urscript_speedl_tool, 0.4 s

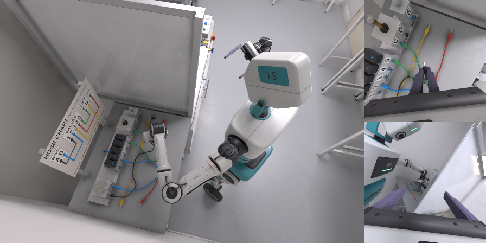R 299 890 794, -77 7 -64, -61 -39 69, 128. L -165 1153 455, -22 96 16, 92 14 38, 13. Base. Camera 1243, 1 89 45, 100 -1 0

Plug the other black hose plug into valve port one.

speedl(in_tool([0.000, 0.000, 0.000, 0.00, 0.00, 0.00]), a=5) # right
rq_move(0) # right
speedl(in_tool([-0.156, -0.064, -0.043, 0.06, -0.07, -0.68]), a=5) # left
rq_move(254) # left
set_base([0.000, 0.000, 0.000])
